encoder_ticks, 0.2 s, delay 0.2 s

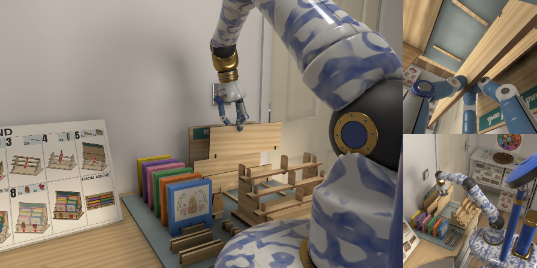R joints 1 39 -21 75 0 61 -19, 605 -190 234, 5 -25 -97, 100 5 4, 0, tips 0 -12 145, 3 3 145, -6 3 144. Torso joints 585. Base. Camera -114 326 382, 86 -47 -19, -48 -88 -1
2058,2493,1814,2903,2044,2738,1835,0,0,-12,145,3,3,145,-6,3,144,585,0,0,2048

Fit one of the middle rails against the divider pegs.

2023,2341,1785,3085,1993,2721,1841,28,0,13,129,-24,-14,116,22,-13,118,585,0,0,2048
